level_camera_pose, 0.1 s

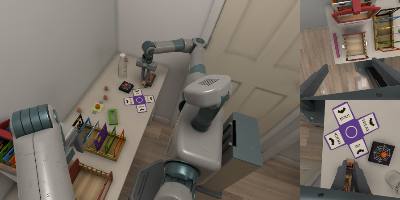R 62 883 923, -1 100 -1, -94 0 33, 18. L -186 584 191, 0 100 0, 29 0 96, 128. Base. Camera 989, 9 76 64, 99 -11 0
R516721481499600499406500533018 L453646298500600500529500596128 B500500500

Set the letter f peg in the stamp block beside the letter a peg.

R523721501500600500405500531000
